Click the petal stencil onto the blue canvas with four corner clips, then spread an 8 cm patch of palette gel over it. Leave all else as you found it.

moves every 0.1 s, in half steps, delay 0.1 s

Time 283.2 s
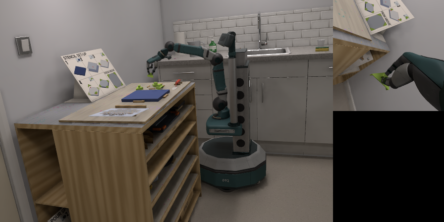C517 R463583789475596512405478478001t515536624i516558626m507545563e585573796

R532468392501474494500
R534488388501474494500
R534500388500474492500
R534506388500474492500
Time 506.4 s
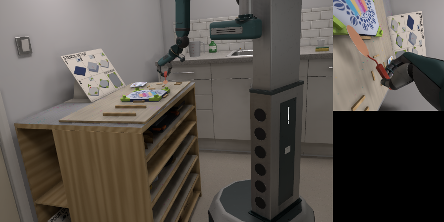C517 R490574692500587550400499501012t516532624i524560625m507560625e534440659

R500500502
hold
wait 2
R533506526496514499500
R567512554492526500500
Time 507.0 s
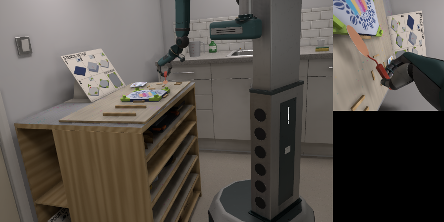C517 R490574692500587550400500501012t516532624i524560625m507560625e534440660

R582516566490530500500
R574514559492528500500
R548508540496518501500
R524502520498508500500
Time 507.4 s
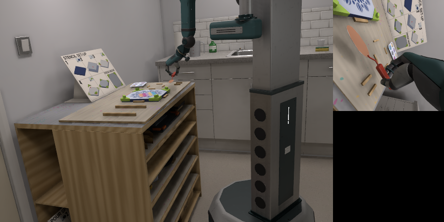C517 R505577703509590543402500520012t516532624i524560625m507560625e540441668

hold
hold
R500500502500500500500
hold
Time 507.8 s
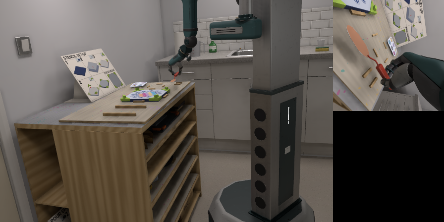C517 R508578705511590542403500524012t516532624i524560625m507560625e542442670

R500504500
R502520500500502500500
R502538500498502500500
R502548500496504501500
R500546500
